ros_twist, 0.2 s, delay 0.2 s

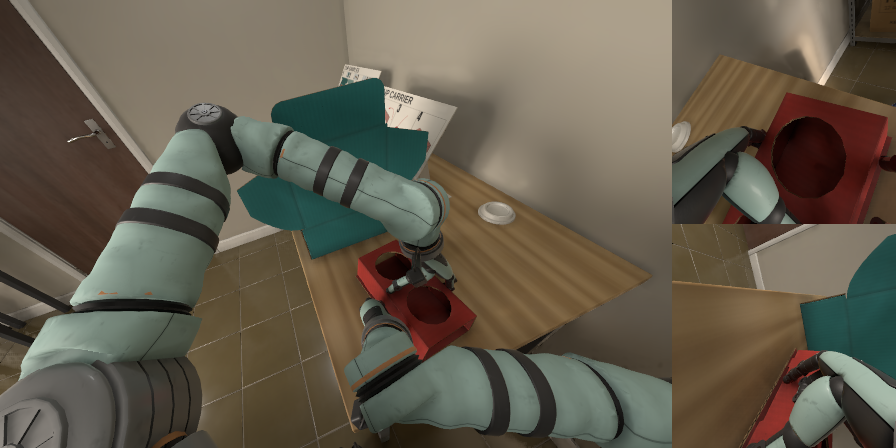R 390 125 820, 44 -24 -87, 50 87 2, 51, tips 14 -6 102, 13 80 106, 6 37 62. L 461 98 842, -26 31 -92, -58 71 40, 81, tips 13 19 99, 18 -98 100, 4 -98 101. Base. Head 34 29. Camera 215 52 1247, 56 49 -66, 54 -83 -16

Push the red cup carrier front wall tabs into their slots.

right_twist: {linear: {x: 0.008, y: 0.002, z: -0.008}, angular: {x: -0.06, y: -0.06, z: 0.00}}
right_gripper: {position: 0.053}
right_thumb: {thumb_x: -0.006, thumb_y: -0.013, thumb_z: 0.002}
right_index: {index_x: 0.000, index_y: 0.007, index_z: -0.006}
right_middle: {middle_x: 0.000, middle_y: 0.000, middle_z: 0.000}
left_twist: {linear: {x: -0.003, y: -0.002, z: -0.006}, angular: {x: 0.00, y: 0.00, z: 0.00}}
left_gripper: {position: 0.081}
left_thumb: {thumb_x: 0.000, thumb_y: 0.000, thumb_z: 0.000}
left_index: {index_x: -0.002, index_y: 0.005, index_z: -0.003}
left_middle: {middle_x: 0.000, middle_y: 0.000, middle_z: 0.000}
cmd_vel: {linear: {x: 0.000, y: 0.000}, angular: {z: 0.00}}
head: {pan: 0.00, tilt: 0.00}
